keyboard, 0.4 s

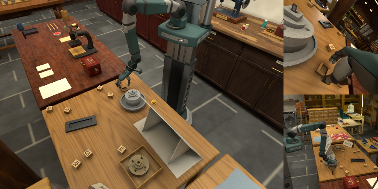R -148 917 1043, -2 100 0, -90 -1 -45, 56, tips 15 12 125, 21 83 125, 4 84 125. Base. Camera 958, -1 70 72, 100 1 0

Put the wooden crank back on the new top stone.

> a2 f24 l1 z4
